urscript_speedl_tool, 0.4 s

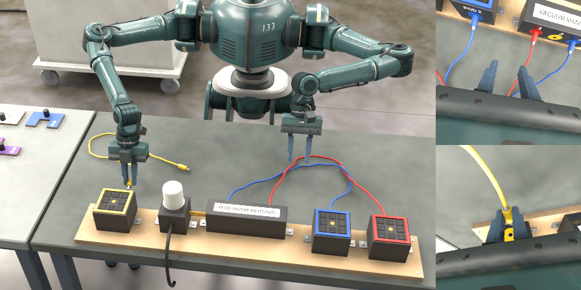R -283 1128 1147, -3 95 -32, 99 0 -11, 14. L 209 1019 1120, -7 89 -46, -99 0 15, 36. Base. Camera 1185, -1 65 76, 100 2 0

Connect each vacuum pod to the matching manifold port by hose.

speedl(in_tool([-0.014, -0.018, 0.011, 0.01, 0.00, 0.06]), a=5) # right
rq_move(255) # right
speedl(in_tool([0.000, 0.000, 0.000, 0.00, 0.00, 0.00]), a=5) # left
rq_move(172) # left
set_base([0.000, 0.000, 0.000])
